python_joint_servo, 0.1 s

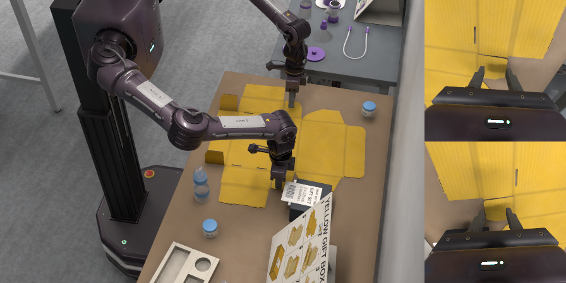R joints 75 30 -98 64 -66 1 123, 563 -184 38, 0 13 -99, -1 99 13, 48. L joints 75 32 -99 66 -65 1 126, 559 184 38, 1 -13 -99, -2 99 -13, 48. Torso joints 792. Base. Camera 662 -1289 1456, -18 64 -74, 98 21 -6
right.servo_j([1.306, 0.528, -1.710, 1.119, -1.152, 0.018, 2.146])
right.gripper.move(0.048)
left.servo_j([1.314, 0.550, -1.728, 1.161, -1.132, 0.018, 2.200])
left.gripper.move(0.048)
torso.move(0.792)
base.move(0.000, 0.000, 0.000)

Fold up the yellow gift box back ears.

right.servo_j([1.269, 0.541, -1.704, 1.085, -1.103, 0.050, 2.108])
left.servo_j([1.277, 0.566, -1.719, 1.135, -1.085, 0.039, 2.156])
